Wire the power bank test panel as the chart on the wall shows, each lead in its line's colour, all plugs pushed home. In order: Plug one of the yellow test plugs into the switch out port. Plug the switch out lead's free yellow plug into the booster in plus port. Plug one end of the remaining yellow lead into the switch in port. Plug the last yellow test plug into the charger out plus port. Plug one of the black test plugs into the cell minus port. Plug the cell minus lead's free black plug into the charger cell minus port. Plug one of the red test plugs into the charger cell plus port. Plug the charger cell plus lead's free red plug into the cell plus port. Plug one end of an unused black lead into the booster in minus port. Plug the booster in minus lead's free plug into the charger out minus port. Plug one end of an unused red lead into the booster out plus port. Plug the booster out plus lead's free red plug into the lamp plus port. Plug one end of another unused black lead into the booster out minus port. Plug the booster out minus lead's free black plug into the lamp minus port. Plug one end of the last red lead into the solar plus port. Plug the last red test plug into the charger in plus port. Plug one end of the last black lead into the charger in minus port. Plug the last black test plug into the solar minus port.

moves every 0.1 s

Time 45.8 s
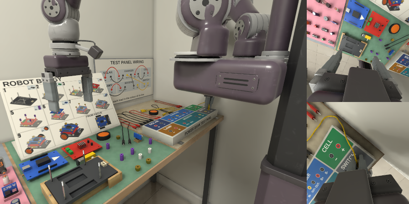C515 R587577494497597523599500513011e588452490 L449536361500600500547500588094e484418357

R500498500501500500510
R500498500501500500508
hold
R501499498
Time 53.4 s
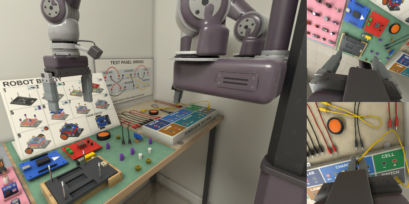C515 R539566488486598516572499570012e554442472 L449536360500600500547500588094e485418357

R532474479499507500500
R541489475499507500500
R545497473500507500500
R545502473500507500500
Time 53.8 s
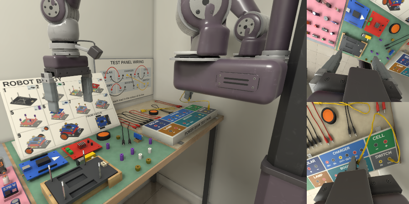C515 R555560478487598517578500562012e561435470 L449536360500600500547500588094e484418357

R539513477500507499500
R531523481500508499500
R518525489500508500500
R507521495500507501500
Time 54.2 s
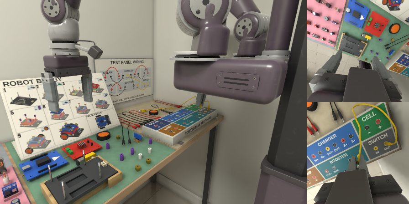C515 R568568470490598518585499553012e565445476 L449536360500600500547500588094e484418357

R501511499
hold
hold
R501499499
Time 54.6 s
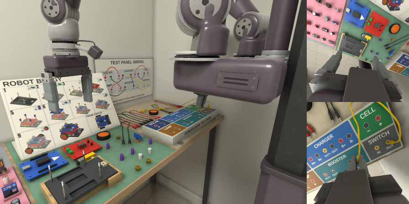C515 R568571470490598518587500550012e564449477 L449536360500600500547500588094e484418357

hold
hold
R501501501503500502490e499507505 Le501500500
R501502501506500504500
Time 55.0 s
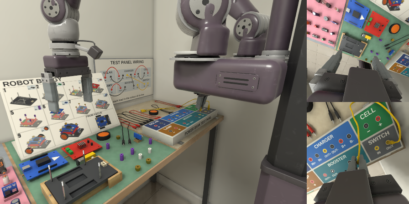C515 R568571471488597521587500550011e564450478 L449536360500600500547500588094e485418357

R501503500507500505500
R501503500507500505500
R500501500505500503500
R500501500
